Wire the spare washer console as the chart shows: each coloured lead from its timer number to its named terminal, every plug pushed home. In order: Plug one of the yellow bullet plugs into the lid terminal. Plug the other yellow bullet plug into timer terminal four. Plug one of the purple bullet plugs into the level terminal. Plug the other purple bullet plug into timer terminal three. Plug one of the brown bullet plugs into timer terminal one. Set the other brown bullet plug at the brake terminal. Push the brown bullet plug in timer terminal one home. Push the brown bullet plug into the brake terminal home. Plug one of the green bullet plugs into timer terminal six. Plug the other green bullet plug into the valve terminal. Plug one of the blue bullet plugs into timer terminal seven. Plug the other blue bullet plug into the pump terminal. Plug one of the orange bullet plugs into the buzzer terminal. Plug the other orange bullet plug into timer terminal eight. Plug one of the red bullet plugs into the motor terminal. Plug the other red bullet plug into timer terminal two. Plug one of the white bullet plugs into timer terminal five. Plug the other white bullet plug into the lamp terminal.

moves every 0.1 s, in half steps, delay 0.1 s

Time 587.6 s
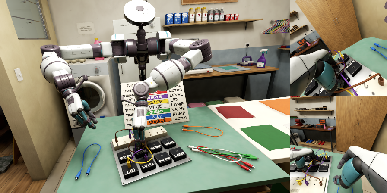C521 R431592414550587505511500401014t522534653i523582655m508554593e337518529 L483620409492599491491508599017t522466653i522413656m509445594e579526492

Lm500500499
hold
Li500501500
hold
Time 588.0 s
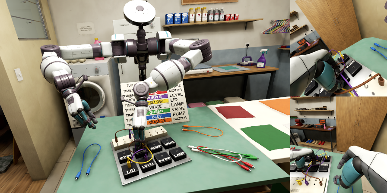C521 R431592414550587505511500401014t522534653i523582655m508554593e337518529 L483620409492599491491508599016t522467653i523416655m509445593e579526492

L498500500
L498498498t500504500i500497500
L500492494e496490498
L503482488502500502500e500484500
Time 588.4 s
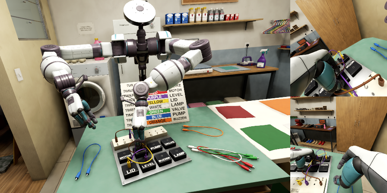C521 R431592414550587505511500401014t522534653i523582655m508554593e337518529 L482619409492599491490508599019t521469653i523415655m509445593e579526492

L503470482502500506500e506484502
L511460483504500508500e518484505
L523456487505500512500e534482510
L532456492505500514500e545482516
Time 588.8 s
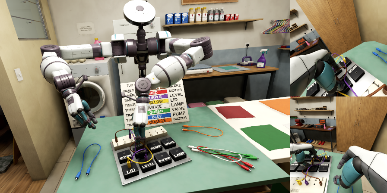C521 R431593414550587506511500401014t522534653i523582655m508554593e337518529 L484612405488599494490505599021t521471653i523413655m509445593e581523493

L540458496503500512500e549482521
L544464500503500510500e549484521
L548470503504500508500e551486523
L548472507504500506500e549486523
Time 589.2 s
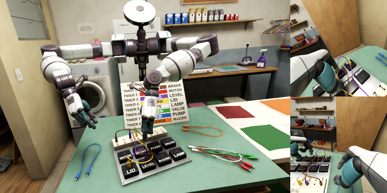C521 R431593415550587506511500401014t522534653i523582655m508554593e337518529 L494603405479598496490501599021t521471653i523413655m509445593e593518498

L548472509502500504500e547484525
L549478511e545488524
L551480511502500502500e545488526
L549482511e543488526
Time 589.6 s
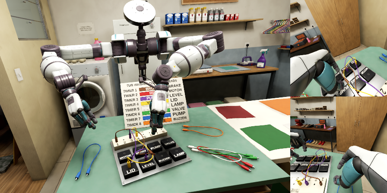C521 R431592414550587505511500401014t522534653i523582655m508554593e337518529 L503598407477597497490501599021t521471653i523413655m509445593e601516502

L546482510e537488524
L538488510e529490520
L526492507
L512498505
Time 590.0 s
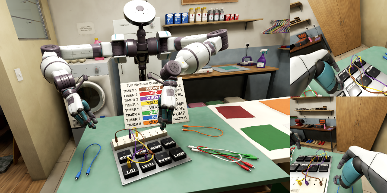C521 R431592414550587505511500401014t522534653i523582655m508554593e337518529 L512595409476597497489500599021t521471653i523413655m509445593e609513507

hold
hold
hold
R514496499500506504500t500504500i500498500 L514498505500500502500
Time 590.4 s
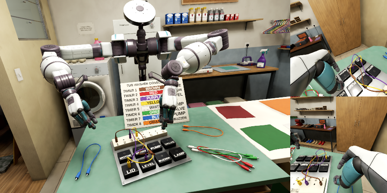C521 R431593414550587505511500401014t522534653i523582655m508554593e337518529 L513595409476597498489500599021t521471653i523413655m509445593e610513508

R528492500500514508500i500496500 L530498510500502506500
R548488499501522514500 L549498515497502510500
R562486499501528520500t500506499i500495499m500500499 L563500521497504514500e560508547
R572482496501534522500t499500500i499500500m500501500e543490442 L571498524499504514500e563504555
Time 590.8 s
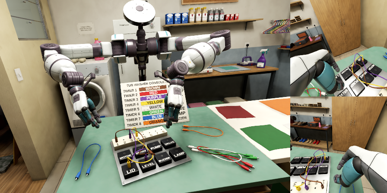C521 R439591414542591499496501400007t522539653i524578654m508554593e341515523 L521594413470595497491500600021t521471653i523413655m509445593e620515515

R587484491503542526500t499503499i500497499m500500499e571486416 L585498527499504518500e572510570
R599488487506550530500t500498500i500501501m500500501e606474388 L598500531499506520500e580514582
R603490484508550530500t500498500e633468379 L604500532499506522500e575512586
R601496481510548531500e648470384 L600498531501504522500e566510582
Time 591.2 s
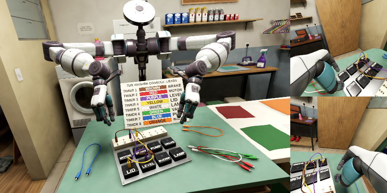C521 R458588411523597492462501407007t521539653i524578655m509554593e360510503 L540594419457590497495500600021t521471653i523413655m509445593e636517531

R595504479512546529500e662476393 L593496529501504520500e554510575
R589516477517546527500e673488403 L581500528499504518500e546514569
R590520473519546525500e683500418 L571498524499504516500e537514558
R590532471519546525500e688518432 L551502517501504510500
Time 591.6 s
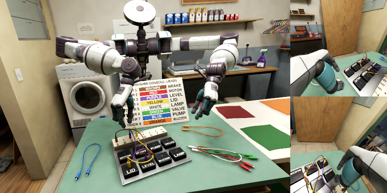C521 R476591406504600499433501426008t521538653i524578655m509554593e395508483 L558593425445584498497500600021t521471653i523413655m509445593e646520546

R592540471521546523500e691534448 L534500510500502506500
R586562473521542519500e684558464 L516500505500500504500
R576582474517536515500e669572481
R551586483512522509500e625570493
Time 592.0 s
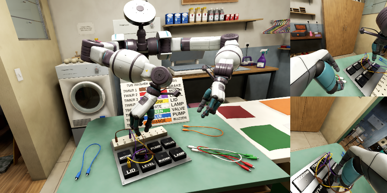C521 R492600401493599512415501448008t521538653i524578655m509554593e424515475 L563593426443582498498500600021t521471653i523413655m509445593e648521550

R529576490506510504500e572556502 L498500500
R510558497e536538504
R504544500
R502524498
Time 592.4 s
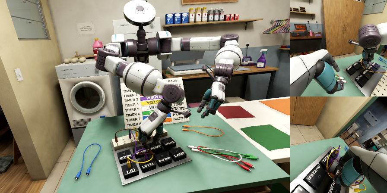C521 R497615399491598517411500455008t521538653i524578655m509554593e443527475 L562593426443582499498500600021t521471653i523413655m509445593e648521550

R502518502
R502508500
hold
hold
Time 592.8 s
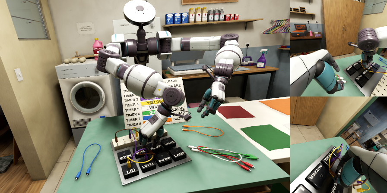C521 R498618398491598517411500454008t521538653i524578655m509554593e444530475 L562593426443582499498500600021t521471653i523413655m509445593e648521550

hold
hold
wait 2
R498500500
hold
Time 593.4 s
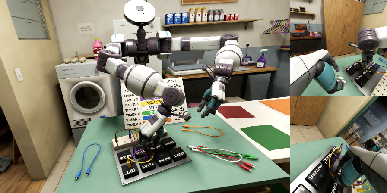C521 R497618398491598517411500454008t521538653i524578655m509554593e444530475 L562593426443582499498500600021t521471653i523413655m509445593e648521550

hold
hold
hold
R502502496504502502500
R502504494506504502500
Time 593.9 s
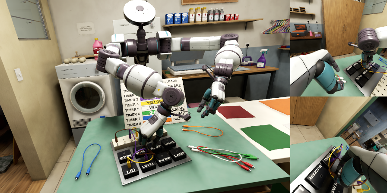C521 R497618398491598517411500455008t521538653i524578655m509554593e444530475 L562593426443582499498500600021t521471653i523413655m509445593e648521550

R502508496
R500512498
R500514500
R500512502
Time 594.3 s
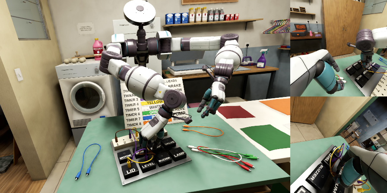C521 R498620398491598520410500456008t521538653i524578655m509554593e448532475 L562593426443582499498500600021t521471653i523413655m509445593e648521550

R500510500
R500512500
R500512500
R500512500 L500500500
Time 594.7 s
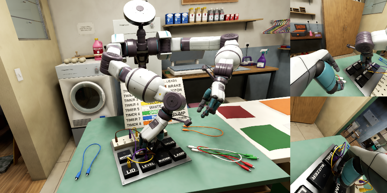C521 R497622398491598520410500456008t521538653i524578655m509554593e448533476 L562593426443582499498500600021t521471653i523413655m509445593e648521550

R500510500
R500508500
R500506500
hold
